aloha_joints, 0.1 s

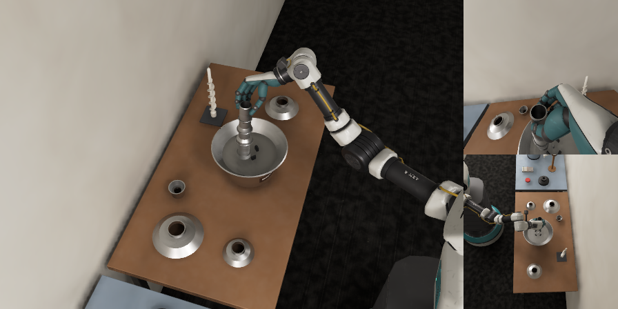R joints 81 34 62 51 -89 29, 699 -418 333, 24 67 -70, 94 -34 1, 30, tips 15 23 124, 21 68 125, 4 69 125, -12 61 121, -28 65 109. Torso joints 196. Base. Camera 417 533 1397, 20 -57 -79, -96 -28 -4
[1.416, 0.601, 1.089, 0.899, -1.553, 0.499, 0.32, 0.015, 0.023, 0.124, 0.021, 0.068, 0.125, 0.004, 0.069, 0.125, -0.012, 0.061, 0.121, -0.028, 0.065, 0.109, 0.196, 0.000, 0.000, 0.000]

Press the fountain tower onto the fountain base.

[1.376, 0.660, 1.101, 1.008, -1.509, 0.538, 0.16, 0.017, 0.052, 0.115, 0.020, 0.053, 0.120, 0.005, 0.057, 0.121, -0.012, 0.059, 0.120, -0.028, 0.065, 0.109, 0.197, 0.000, 0.000, 0.000]
